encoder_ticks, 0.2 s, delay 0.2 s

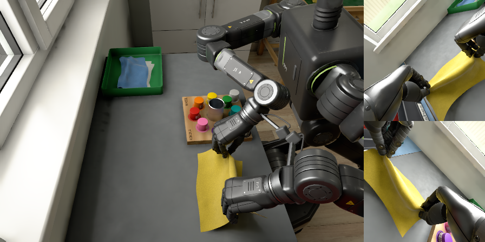R joints 97 -22 -89 97 49 -101 98, 338 236 66, 0 0 -100, 97 26 0, 0, tips 14 36 125, 20 50 125, 3 50 126, -13 47 122, -28 49 109. L joints 112 114 -88 133 90 -65 8, 342 417 112, 0 0 -100, -98 21 0, 0, tips 16 -41 125, 24 -51 126, 4 -46 125, -13 -47 122, -28 -49 109. Torso joints 152. Base. Camera 476 671 687, -1 -67 -74, -100 1 0
3152,1801,1040,3151,2603,897,3169,0,14,36,125,20,50,125,3,50,126,-13,47,122,-28,49,109,3325,3345,1050,3564,3068,1313,2144,0,16,-41,125,24,-51,126,4,-46,125,-13,-47,122,-28,-49,109,152,0,0,2048

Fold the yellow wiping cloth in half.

3255,1816,1043,3139,2696,947,3176,0,19,67,111,19,33,118,5,42,122,-13,47,122,-28,48,109,3339,3301,1093,3537,3091,1266,2163,0,19,-70,110,19,-33,118,5,-39,121,-13,-46,122,-28,-49,109,151,0,0,2048
